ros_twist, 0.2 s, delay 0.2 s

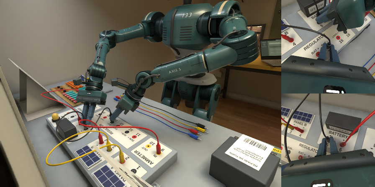R 664 -28 67, 57 31 -76, 49 -87 1, 12. L 569 24 64, 43 -52 -74, -78 -62 -2, 12. Base. Camera 860 531 397, -61 -69 -39, -73 68 -7

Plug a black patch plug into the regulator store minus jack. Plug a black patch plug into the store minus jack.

right_twist: {linear: {x: 0.000, y: 0.004, z: -0.039}, angular: {x: 0.00, y: 0.00, z: 0.00}}
right_gripper: {position: 0.000}
left_twist: {linear: {x: 0.000, y: 0.000, z: -0.033}, angular: {x: 0.00, y: 0.00, z: 0.00}}
left_gripper: {position: 0.000}
cmd_vel: {linear: {x: 0.000, y: 0.000}, angular: {z: 0.00}}
